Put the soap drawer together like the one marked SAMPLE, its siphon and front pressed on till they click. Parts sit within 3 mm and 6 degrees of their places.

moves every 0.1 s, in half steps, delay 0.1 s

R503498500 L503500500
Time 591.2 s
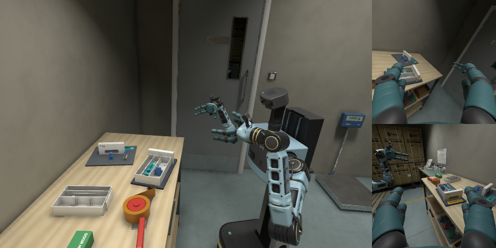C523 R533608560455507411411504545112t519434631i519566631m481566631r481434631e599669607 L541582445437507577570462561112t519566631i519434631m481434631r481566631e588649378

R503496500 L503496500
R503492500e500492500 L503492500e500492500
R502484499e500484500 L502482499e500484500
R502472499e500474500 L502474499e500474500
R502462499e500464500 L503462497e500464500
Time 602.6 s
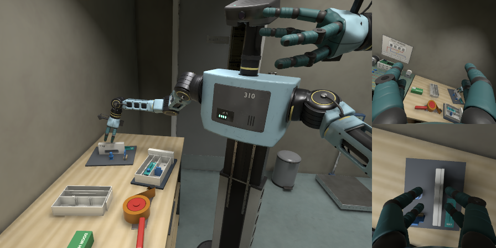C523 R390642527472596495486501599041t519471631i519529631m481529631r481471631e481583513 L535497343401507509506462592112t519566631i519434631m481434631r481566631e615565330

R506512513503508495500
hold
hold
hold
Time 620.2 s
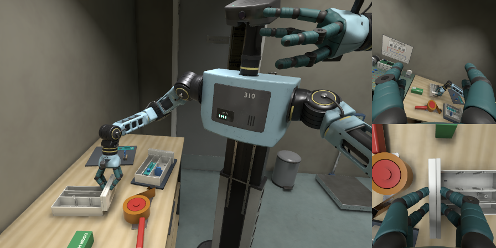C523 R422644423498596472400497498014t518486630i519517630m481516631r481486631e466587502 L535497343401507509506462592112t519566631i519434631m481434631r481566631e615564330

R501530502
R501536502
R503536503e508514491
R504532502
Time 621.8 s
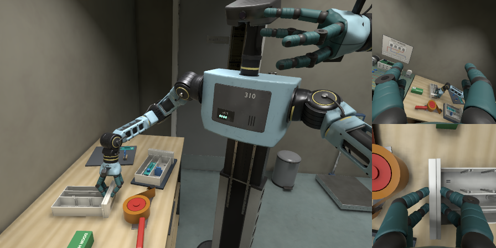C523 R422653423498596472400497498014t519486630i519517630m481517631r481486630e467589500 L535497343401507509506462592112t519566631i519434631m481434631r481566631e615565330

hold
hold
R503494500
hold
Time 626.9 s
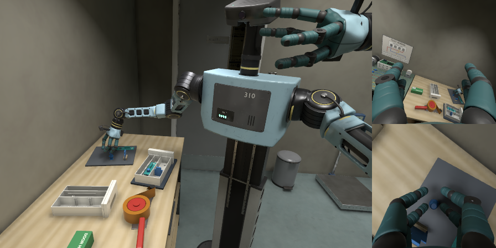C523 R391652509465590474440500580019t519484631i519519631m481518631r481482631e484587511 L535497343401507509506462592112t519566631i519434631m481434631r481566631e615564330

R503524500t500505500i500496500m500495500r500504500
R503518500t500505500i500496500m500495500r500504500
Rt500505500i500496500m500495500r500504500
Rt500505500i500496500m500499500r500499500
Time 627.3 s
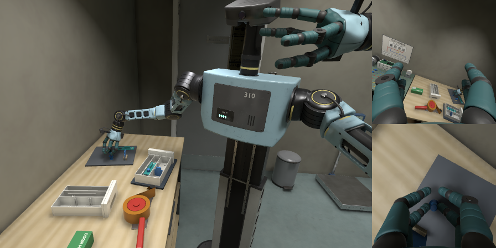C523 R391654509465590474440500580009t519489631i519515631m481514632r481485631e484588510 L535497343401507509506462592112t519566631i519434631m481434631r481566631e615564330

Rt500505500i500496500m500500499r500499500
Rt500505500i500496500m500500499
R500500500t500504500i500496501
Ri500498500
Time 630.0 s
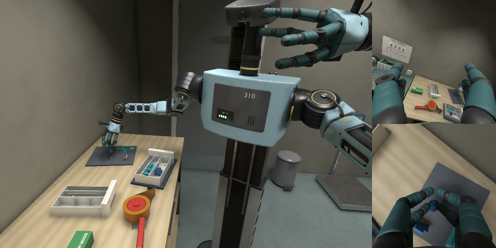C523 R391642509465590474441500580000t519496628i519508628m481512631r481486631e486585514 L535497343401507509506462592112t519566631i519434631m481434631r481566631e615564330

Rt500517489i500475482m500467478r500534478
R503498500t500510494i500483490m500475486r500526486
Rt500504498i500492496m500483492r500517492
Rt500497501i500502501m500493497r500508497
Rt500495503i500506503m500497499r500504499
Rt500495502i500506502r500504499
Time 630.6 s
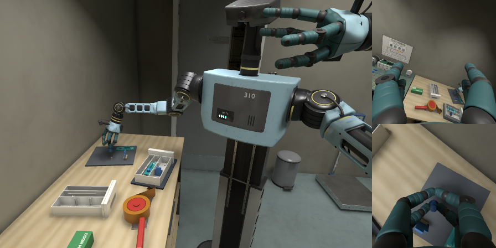C523 R391642509465590474441500580000t519494629i519509628m481513631r481485631e486585514 L535497343401507509506462592112t519566631i519434631m481434631r481566631e615564330

Rt500504499i500495498m500487495r500513495
Rt500517490i500477486m500471484r500529484
Rt500526483i500464473m500460471r500541471
Rt500520486i500471478m500462473r500538474
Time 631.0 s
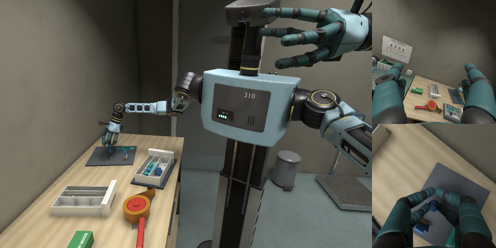C523 R391642509465590474441500580000t519496627i519507627m481512631r481486631e486585514 L535497343401507509506462592112t519566631i519434631m481434631r481566631e615564330

Rt500513492i500479486m500470481r500531482
Rt500507496i500487493m500478488r500522489
Rt500501499i500496498m500487494r500513494
Rt500495503i500506503m500496499r500504499
Rt500495503i500507503m500496499r500503499
Rt500496502
R502498496t500505497i500494497m500487494r500513494
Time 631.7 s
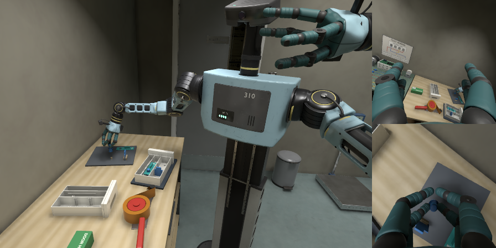C523 R391642509465590474441500580004t519491630i519512629m481513631r481485631e486585514 L535497343401507509506462592112t519566631i519434631m481434631r481566631e615564330

R499496483500496500500t500517490i500476485m500471483r500529484
R497494461500492500500t500526483i500464473m500460470r500540471
R490492425500484500500t500519488i500472480m500464475r500537476
R486492392500478500500t500512493i500481488m500471483r500529483
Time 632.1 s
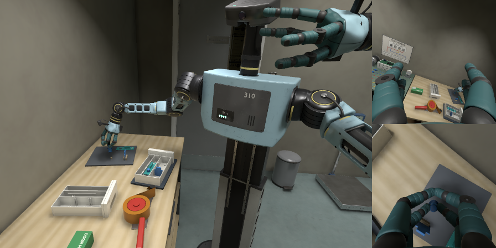C523 R391641505466590473438500578000t519497627i519507626m481512630r481487630e485585513 L535497343401507509506462592112t519566631i519434631m481434631r481566631e615564330

R482492365500472500500t500506497i500489494m500480490r500521490e466508481
R481494350500468500500t500500501i500498499m500489495r500511495e457510476
R478496344500466500500t500494503i500506503m500497499r500503499
R479498342500466500500i500506503
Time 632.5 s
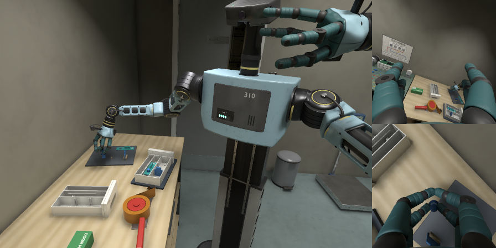C523 R387641480471590469425499567000t519493629i519509628m481513631r481485631e480586510 L535497343401507509506462592112t519566631i519434631m481434631r481566631e615564330

R479498342500464500500
R479498342498464501500t500511494i500485492m500479489r500521490
R479500342497466500500t500522486i500469479m500465477r500535478e424498451
R479502342497466500500t500525484i500465474m500460471r500540472e421498441
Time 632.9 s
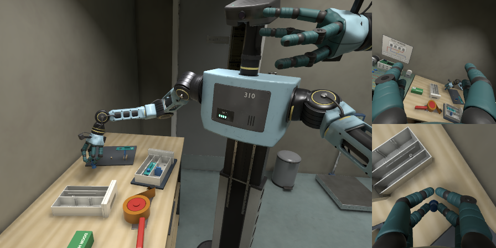C523 R384641459477591464416499554000t519496627i519507626m481512630r481486630e469586505 L535497343401507509506462592112t519566631i519434631m481434631r481566631e615564330

R479504342499466498500t500518488i500473481m500464476r500536476e419498429
R480504346500466500500t500512493i500481488m500471483r500529484e421496423
R481506357500468500500t500506497i500490494m500480490r500521490e429498416
R483508375498472501500t500500501i500499500m500489496r500511496
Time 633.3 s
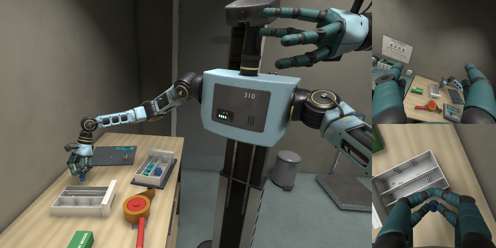C523 R381642435484591461408500538000t519496627i519506626m481512630r481486630e457585494 L535497343401507509505462592112t519566631i519434631m481434631r481566631e615564330

R488510406498478501500t500495503i500507503m500497499r500503499
R492510437t500495502
R498508466498492501500
Rt500510494i500485492m500479490r500521490
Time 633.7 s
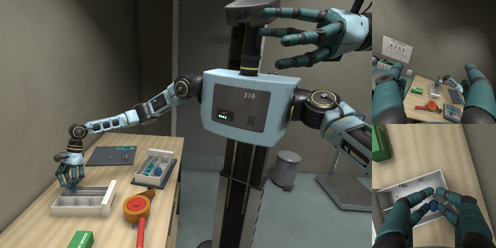C523 R380644422488591459404500529005t519491629i519512629m481513631r481485631e452586485 L535497343401507509506462592112t519566631i519434631m481434631r481566631e615564330

R501500494t500522487i500469480m500465478r500535478
Rt500525484i500465474m500460471r500540472
Rt500518489i500473481m500464475r500536476
Rt500512493i500481488m500472483r500529484
Rt500506497i500490494m500480490r500521490
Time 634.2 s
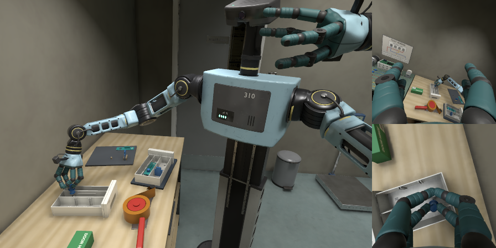C523 R379645422488590459404500528000t519496627i519507626m481512630r481486630e451586484 L535497343401507509506462592112t519566631i519434631m481434631r481566631e615564330

Rt500500501i500499499m500489495r500512495
Rt500494503i500507503m500497499r500503499
hold
Rr500504499
Rt500511494i500485492m500479489r500521490
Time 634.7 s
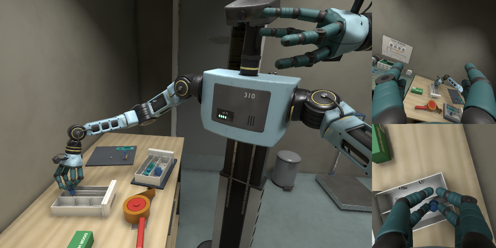C523 R379644422488590459404500529005t519491630i519512629m481513631r481485631e451586484 L535497343401507509506462592112t519566631i519434631m481434631r481566631e615564330

Rt500522486i500469479m500465477r500535478
Rt500525483i500465474m500460471r500540471
Rt500517490i500475483m500466478r500534478
R503500500t500510495i500484491m500474486r500527486
R503508500t500504498i500492496m500483492r500518492
R503516500t500498501i500502501m500492497r500509497
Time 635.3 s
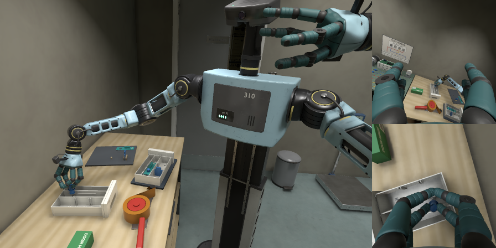C523 R380645422488590459404500529000t519496627i519507626m481512630r481486630e451586484 L535497343401507509506462592112t519566631i519434631m481434631r481566631e615564330

R501522502t500495503i500507503m500497499r500504499
R501522502r500504499
R501524502t500501500i500499500m500491497r500510497
R503526503t500514492i500481489m500474486r500526486
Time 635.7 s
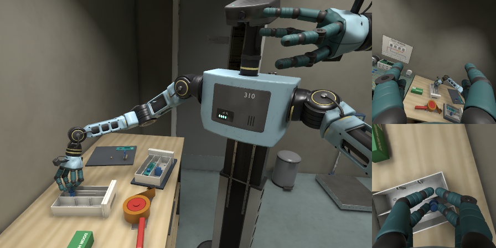C523 R379648422488590459404500529004t519492630i519512629m481513631r481485631e452587482 L535497343401507509506462592112t519566631i519434631m481434631r481566631e615564330

R503528500t500524484i500467476m500462473r500538474
R503528500t500522485i500469476m500460471r500540471
R503526500t500516490i500476483m500466477r500534478
R503522500t500509494i500484490m500474485r500526485
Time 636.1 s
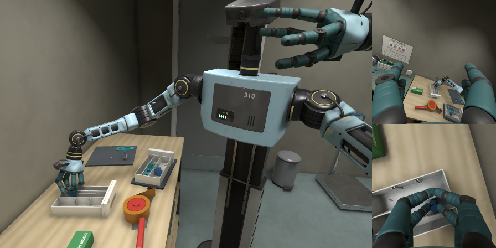C523 R379653422488590459404500528000t519497627i519506626m481512630r481487630e452588481 L535497343401507509506462592112t519566631i519434631m481434631r481566631e615564330

R501516502t500503499i500493497m500482492r500518492
Rt500497502i500502502m500491497r500508497
Rt500494503i500508503m500497499r500503499
hold
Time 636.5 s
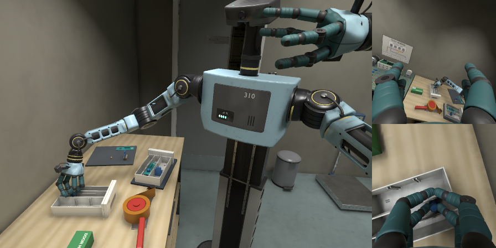C523 R379655422488590459404500529000t519493629i519509627m481513631r481485631e452589480 L535497343401507509506462592112t519566631i519434631m481434631r481566631e615564330

Rt500501499i500499499m500491496r500510496
Rt500515492i500480489m500474486r500526487
Rt500525484i500466476m500462473r500538474
Rt500522485i500469476m500461471r500540471
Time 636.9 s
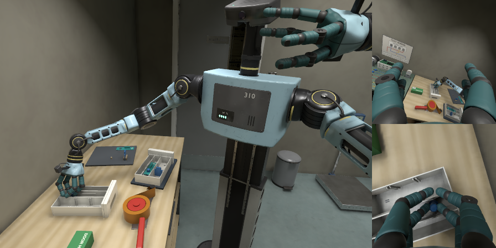C523 R379655422488590459404500529000t519496627i519506626m481512630r481486630e452589480 L535497343401507509506462592112t519566631i519434631m481434631r481566631e615564330

Rt500516491i500477485m500467479r500534479
Rt500509495i500485491m500475486r500526486
Rt500503498i500494497m500483492r500517492
Rt500497502i500503502m500493498r500508498
Rt500495503i500508503m500497499r500504499
Ri500507503r500504499
Rt500501500i500500501m500493497r500508497
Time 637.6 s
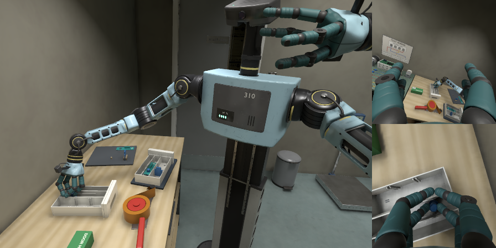C523 R379655422488590459404500529005t519491630i519513628m481513631r481485631e452589480 L535497343401507509506462592112t519566631i519434631m481434631r481566631e615564330

Rt500511495i500485494m500481491r500520491
R503498500t500507496i500488495m500485493r500516493
R503494500t500494501i500502501m500495498r500506498
R503488500t500484503i500513503m500504500r500497500
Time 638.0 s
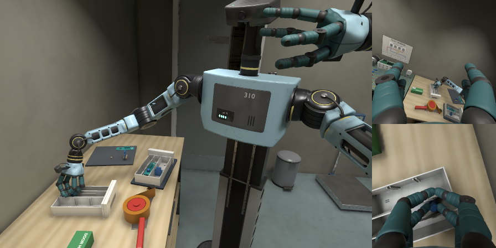C523 R379655422488590459404500529000t519492628i519508627m481513630r481486631e452589480 L535497343401507509506462592112t519566631i519434631m481434631r481566631e615564330

R501480502t500484504i500515504m500506501r500496501
R503474503t500489502i500511503m500506501r500495501
R503472503r500497500
R504478502t500499500i500501501m500502500
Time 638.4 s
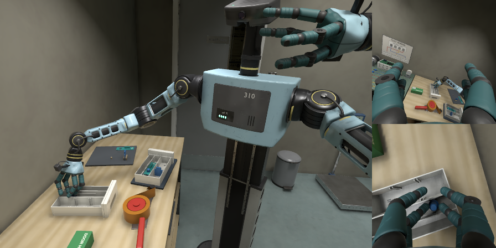C523 R379651422488590459404500529026t519479631i519521631m481519631r481481631e452588482 L535497343401507509506462592112t519566631i519434631m481434631r481566631e615564330

R503486500t500501500
Ri500499500m500499500
hold
Rt500501500i500499500
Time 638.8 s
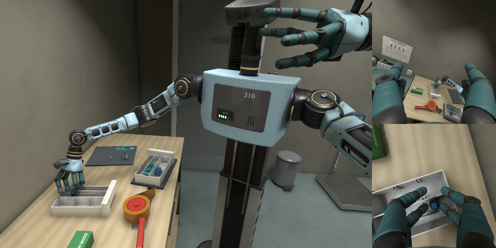C523 R379650422488590459404500529024t519480631i519520631m481518631r481481631e452587482 L535497343401507509506462592112t519566631i519434631m481434631r481566631e615564330

Ri500499500r500501500
Rt500504500i500496500m500496500r500503500
R504498502t500505500i500495500m500494500r500504500
R505500503t500506500i500495500r500504500
Rt500506500i500495500m500494500r500504500
Rt500506500i500495500m500494500r500504500
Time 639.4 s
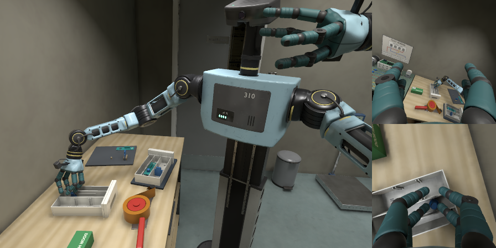C523 R380650422488590459404500529013t519486631i519515631m481513631r481485631e452587483 L535497343401507509506462592112t519566631i519434631m481434631r481566631e615564330

Rt500506500i500495500m500494500r500504500
Rt500506500i500495500m500494500r500504500
R501500502t500506500i500495500m500495500r500504500
R501502502i500495500r500504500
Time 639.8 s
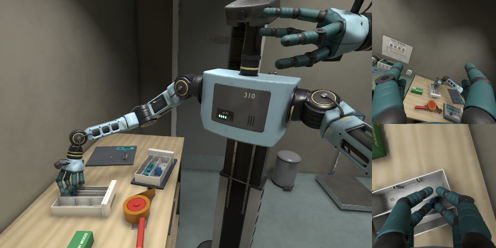C523 R380651422488590459404500529001t519493631i519510631m481507631r481489631e452587483 L535497343401507509506462592112t519566631i519434631m481434631r481566631e615564330

R501504502i500495500r500504500
R503508500r500505500
R503512500t500502499i500497499m500498499r500501500
R503518500t500505498i500493497m500493497r500505498
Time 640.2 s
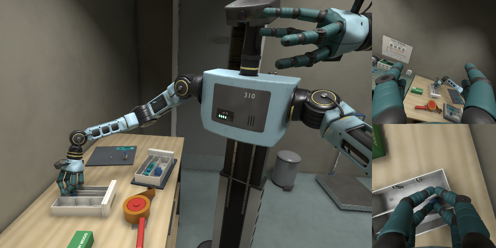C523 R380651422488590459404500529000t519494632i519508632m481506632r481492632e452587482 L535497343401507509506462592112t519566631i519434631m481434631r481566631e615564330

R503522500
R503526500t500505498
R503528500
Rr500505498
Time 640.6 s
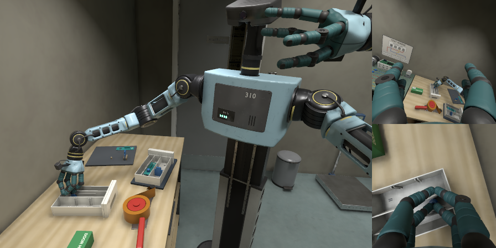C523 R380652422487590459404499529000t519495632i519507632m481506631r481491631e452587481 L536497343401507509506462592112t519566631i519434631m481434631r481566631e615565330

R503518500e508512494
R503508500t500504498i500494497
R503500500i500495497
R503492500
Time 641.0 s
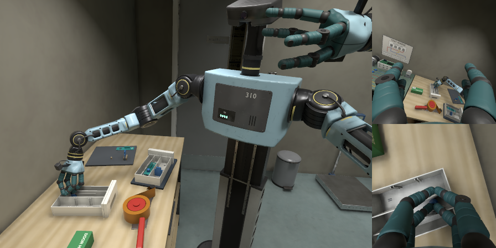C523 R380652422487591460404499528000t519495631i519508632m481506631r481491631e452588481 L535497343401507509506462592112t519566631i519434631m481434631r481566631e615565330

R504490502t500503498
hold
hold
hold
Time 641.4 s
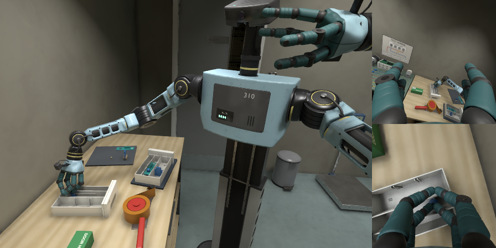C523 R380651422488591459404500529000t519495631i519508631m481505631r481492631e452588482 L535497343401507509506462592112t519566631i519434631m481434631r481566631e615564330

R503496500t500502499i500495498
hold
Ri500496498
R501496502t500499499i500499498m500498498r500502498
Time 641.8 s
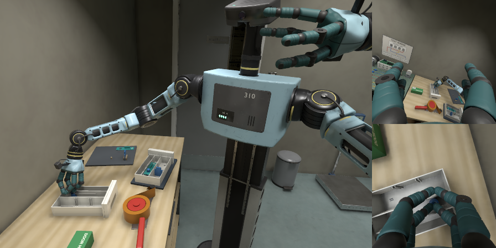C523 R380651422488590459404500529000t519495631i519508631m481504631r481492631e452588482 L535497343401507509506462592112t519566631i519434631m481434631r481566631e615564330

Rt500491500i500507500m500507500r500495500
R503488503t500485500i500513500m500515500r500489500
R505484506500502500500t500486500i500513500m500515500r500489500
R508482529498508501500t500491500i500509500r500492500
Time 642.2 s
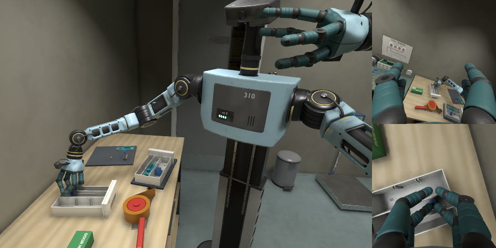C523 R380650422488590459404500529014t519484631i519515631m481512631r481486631e452587483 L535497343401507509506462592112t519566631i519434631m481434631r481566631e615564330

R517484559498516501500t500497500
R525488596498526501500e546494578
R532490627500536500500e565496592
R535492647500542500500i500499500e580498592
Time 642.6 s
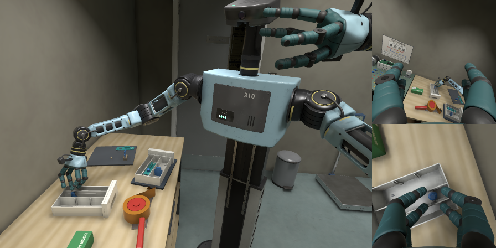C523 R382648433483590460408500539026t519479631i519521631m481520631r481480631e458587493 L535497343401507509506462592112t519566631i519434631m481434631r481566631e615564330

R537492661500546500500t500501500e592500587
R539494667500546500500e597500578
R539496670500548500500e599500567
R539498670500548500500e597498555
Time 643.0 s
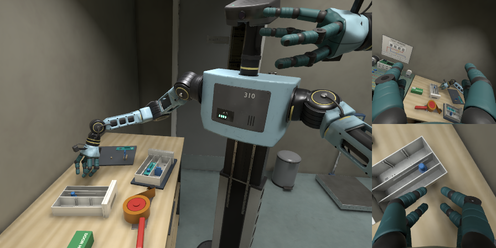C523 R387647454475590464418500557024t519480631i519520631m481520631r481480631e472587506 L535497343401507509506462592112t519566631i519434631m481434631r481566631e615565330

R539500670501548502500e595498546
R540500672501548502500e590496537
R540502672501548502500e582496531
R540504672500548500500e574494524
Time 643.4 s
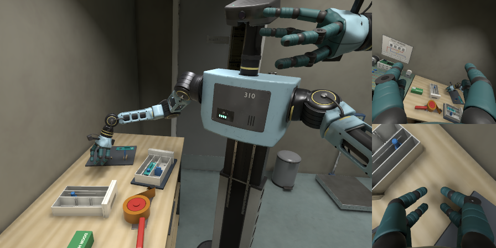C523 R392647483465589471437500577024t519480631i519520631m481520631r481480631e486586512 L535497343401507509506462592112t519566631i519434631m481434631r481566631e615564330

R540506672500548500500e566494518
R540508672500550500500e557494513
R540508669501550502500e549494509
R540512669501550502500e538494508
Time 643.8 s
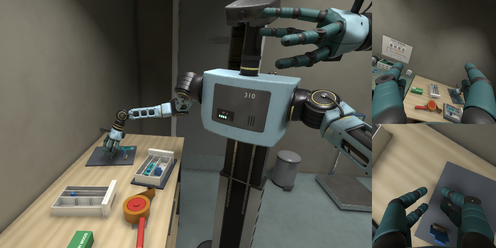C523 R397648505460589479455501589024t519480631i519520631m481520631r481480631e495585515 L535497343401507509506462592112t519566631i519434631m481434631r481566631e615564330

R540516666501548502500e528496506
R538522657500544500500e515498503
R535526640500540500500
R526528608502532499500
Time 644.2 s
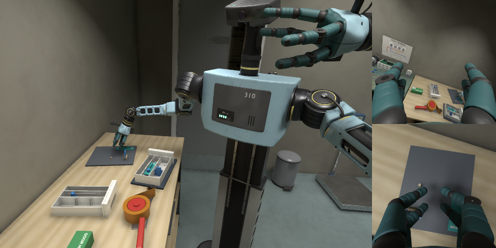C523 R402650530456589489477501597024t519480631i519520631m481520631r481480631e498585516 L535497343401507509506462592112t519566631i519434631m481434631r481566631e615565330

R520528574503524500500
R513524541
hold
hold
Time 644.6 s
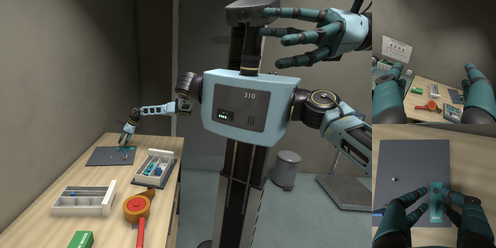C523 R404654542455589495489500599024t519480631i519520631m481520631r481480631e497585515 L535497344401507509506462592112t519566631i519434631m481434631r481566631e615564330

hold
R501500502
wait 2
R500508500t500503500i500497500m500497500r500503500
R502518499499500498500t500504500i500496500m500495500r500504500
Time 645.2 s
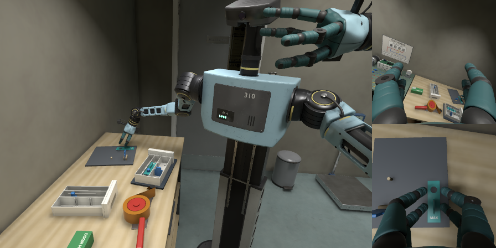C523 R405654543455589496490500600024t519480631i519520631m481520631r481480631e497585515 L535497343401507509506462592112t519566631i519434631m481434631r481566631e615564330

R502528499t500504500i500496500r500504500
R502532499t500504500i500496500m500495500r500504500
R500526500t500504500i500496500m500495500r500504500
R500520500t500504500i500496500m500495500r500504500
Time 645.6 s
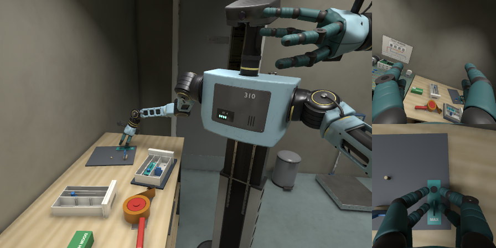C523 R405659543455589495490501600014t519485631i519516631m481515631r481485631e495587514 L535497343401507509506462592112t519566631i519434631m481434631r481566631e615564330

Rt500504500i500496500m500495500r500504500
Rt500504500i500496500m500495500r500504500
Rt500504500i500496500m500495500r500504500
Rt500504500i500496500m500495500r500504500
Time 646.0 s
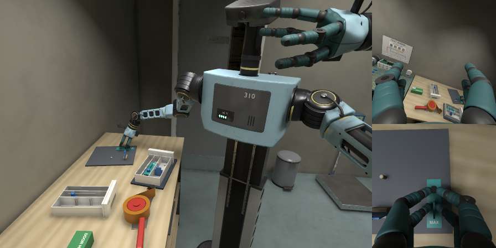C523 R404660543456589495490501600005t519490631i519511631m481509631r481489631e494587514 L535497343401507509506462592112t519566631i519434631m481434631r481566631e615564330

R503496500t500505500i500496500m500495500r500504500
R503492500t500504500i500496500m500500499r500499500
R503484500t500503500i500498500m500501499
R502472499t500506497i500490495m500488494r500512495
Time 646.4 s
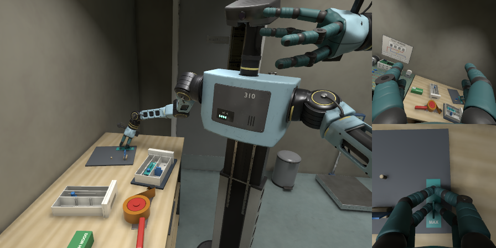C523 R405660543456589495490500600000t519494631i519508631m481508632r481489632e495587514 L535497343401507509506462592112t519566631i519434631m481434631r481566631e615564330

R500458500t500509495i500485492m500482492r500517492
R501444502t500502499i500496498m500493498r500507498e517484512
R501440502t500501499r500505498
R503442500m500495498
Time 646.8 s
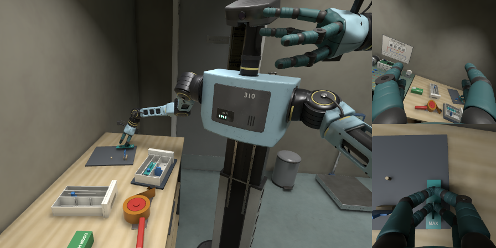C523 R404654543455589495490500600000t519495631i519507630m481507631r481491631e497584516 L535497343401507509506462592112t519566631i519434631m481434631r481566631e615564330

R503458500t500501499i500497499
hold
hold
hold
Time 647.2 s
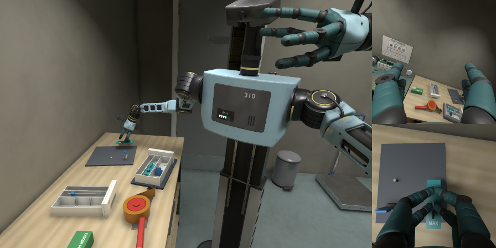C523 R405648543456589495490500600000t519494630i519507631m481507631r481490631e498583517 L535497343401507509506462592112t519566631i519434631m481434631r481566631e615565330

hold
Rt500502499
R500498497
R497492484e504512492
R495484465e509520485
R490478428498502501500e516526482
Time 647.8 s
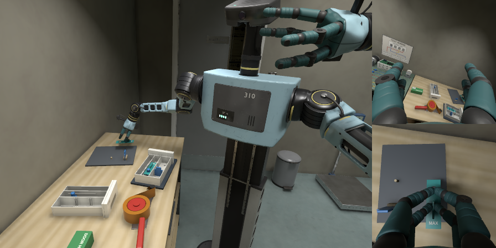C523 R404647542455589495490501600000t519494630i519507631m481507631r481490631e499584516 L535497344401507509506462592112t519566631i519434631m481434631r481566631e615564330

R484476392496502501500e518524480
R480480362493502501500e513524481
R476482344493502501500e505526481
R475486337491502502500e497528477
